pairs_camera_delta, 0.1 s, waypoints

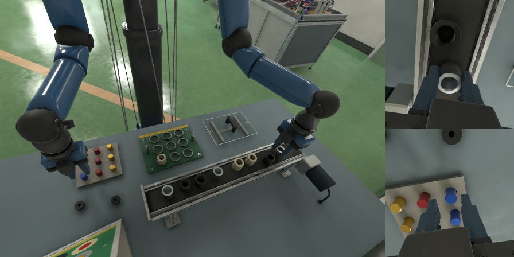R -359 136 552, -12 63 76, -91 23 -33, 32. L 318 78 635, -12 64 76, -39 -74 56, 31. Base. Camera 614, 12 -64 -76

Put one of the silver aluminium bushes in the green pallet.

R: position x=+0 y=+0 z=+0 | L: position x=+1 y=+0 z=+0 rotation rx=+0.0 ry=+0.0 rz=+0.0 grip=-30 | base forward=+0 left=+0 turn_left=+0.0
